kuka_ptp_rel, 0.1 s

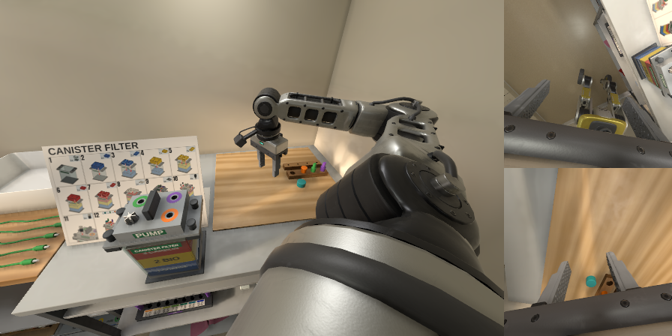R joints 113 98 -110 119 84 -98 -53, 301 -451 170, -3 -9 -100, 96 -26 -1, 55. L joints 148 40 -116 101 134 -98 54, 362 179 417, 0 0 -100, 0 -100 0, 110. Torso joints 469. Base. Head -54 38. Camera 91 -70 505, 46 -64 -61, -81 -59 0

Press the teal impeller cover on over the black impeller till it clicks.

R: PTP_REL {A1 -0.64, A2 3.04, A3 -0.21, A4 -2.60, A5 -1.25, A6 1.48, A7 -7.46}
